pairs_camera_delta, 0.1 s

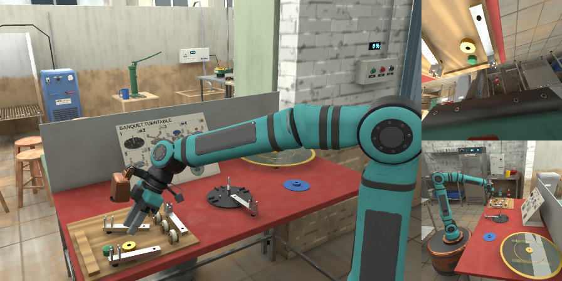R -225 239 942, -50 87 0, 45 26 -85, 37. Camera 626, -3 -95 -30

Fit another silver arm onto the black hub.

position x=+2 y=+29 z=+10 rotation rx=+0.0 ry=+0.0 rz=-0.1
